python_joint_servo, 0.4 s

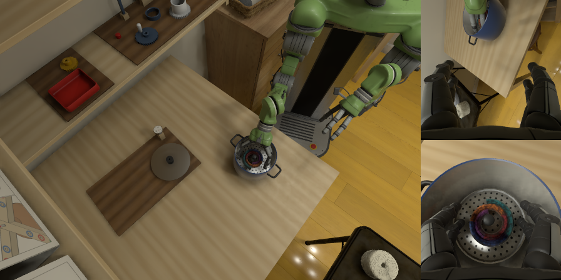R joints 6 -32 82 82 36 -111 126, 555 -245 64, 64 -6 -77, -9 -100 0, 105, tips 18 -60 146, 18 60 147, -18 61 147, -18 -61 147. L joints -31 -38 90 107 120 153 137, 393 -3 198, 58 -41 -70, -75 6 -66, 126, tips 18 74 147, 18 -74 147, -18 -74 147, -18 74 147. Torso joints 442. Base. Camera 947 -267 1079, -38 -16 -91, -31 95 -4
right.servo_j([0.101, -0.560, 1.425, 1.425, 0.633, -1.940, 2.192])
right.gripper.move(0.105)
right.move_thumb(0.018, -0.060, 0.146)
right.move_index(0.018, 0.060, 0.147)
right.move_middle(-0.018, 0.061, 0.147)
right.move_ring(-0.018, -0.061, 0.147)
left.servo_j([-0.533, -0.655, 1.575, 1.871, 2.088, 2.663, 2.382])
left.gripper.move(0.126)
left.move_thumb(0.018, 0.074, 0.147)
left.move_index(0.018, -0.074, 0.147)
left.move_middle(-0.018, -0.074, 0.147)
left.move_ring(-0.018, 0.074, 0.147)
torso.move(0.442)
base.move(0.000, 0.000, 0.000)

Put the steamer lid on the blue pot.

right.servo_j([0.118, -0.441, 1.489, 1.386, 0.764, -2.156, 2.300])
right.gripper.move(0.102)
right.move_thumb(0.018, -0.056, 0.147)
right.move_index(0.018, 0.058, 0.147)
right.move_middle(-0.018, 0.059, 0.147)
right.move_ring(-0.018, -0.058, 0.147)
left.servo_j([-0.533, -0.648, 1.537, 1.897, 2.099, 2.649, 2.394])
torso.move(0.448)
